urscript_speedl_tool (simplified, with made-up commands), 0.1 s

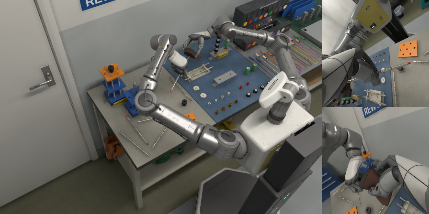R 167 1063 1228, -35 65 -67, -89 0 46, 36, tips 13 20 135, 25 73 136, 7 71 136, -11 77 132. L 116 1148 1162, 12 96 24, -89 0 46, 0, tips 18 -42 123, 19 -58 124, 7 -48 68, -11 -46 60. Base. Camera 1362, 1 78 63, 100 -1 0

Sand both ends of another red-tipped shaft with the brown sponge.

right: speedl(in_tool([-0.003, 0.123, 0.002, -0.01, -0.47, 0.01]), a=5)
right: rq_move(204)
right: set_thumb([0.000, 0.000, 0.000])
right: set_index([0.000, 0.000, 0.000])
right: set_middle([0.000, 0.000, 0.000])
right: set_ring([0.000, 0.000, 0.000])
left: speedl(in_tool([0.000, 0.003, 0.003, 0.00, 0.00, 0.00]), a=5)
left: rq_move(255)
left: set_thumb([0.000, 0.000, 0.000])
left: set_index([0.000, 0.000, 0.000])
left: set_middle([0.000, 0.000, 0.000])
left: set_ring([0.000, 0.000, 0.000])
set_base([0.000, 0.000, 0.00])
